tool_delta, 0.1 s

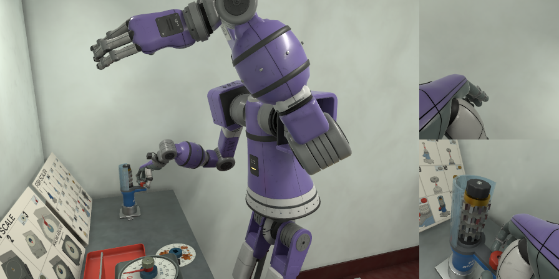R -304 524 1277, -24 95 -20, -65 -1 76, 18, tips 18 25 106, 17 72 108, 7 43 74, -10 41 66. L -158 -29 609, -66 40 63, 68 -3 73, 96, tips 15 12 123, 21 -106 124, 4 -106 125, -13 -107 122. Base. Camera 648, 0 24 97, 100 1 0

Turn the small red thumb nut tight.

R480500497501499500500t499499500i499497499m500500500r500500500 L500500501 B500500500
